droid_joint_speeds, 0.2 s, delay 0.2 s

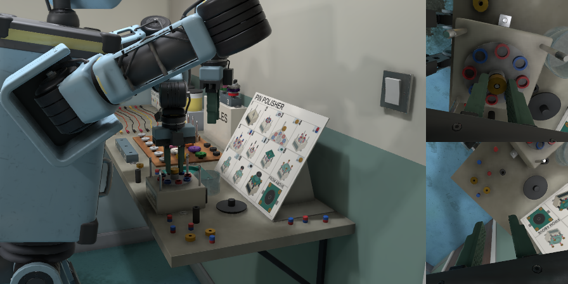R joints 131 36 -102 120 -64 84 -70, 340 -124 291, 0 0 -100, 50 87 0, 33. L joints 118 20 -119 126 90 -62 10, 299 69 105, 1 0 -100, 100 -3 1, 25. Torso joints 509. Base. Camera -45 -1129 529, 34 90 -27, 93 -36 1

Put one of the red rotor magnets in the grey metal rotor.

[0.00, 0.00, 0.00, 0.00, 0.00, 0.00, 0.00, 0.70, -0.03, 0.04, 0.03, 0.01, -0.02, -0.01, -0.73, 0.83, 0.000, 0.000, 0.000, 0.00]
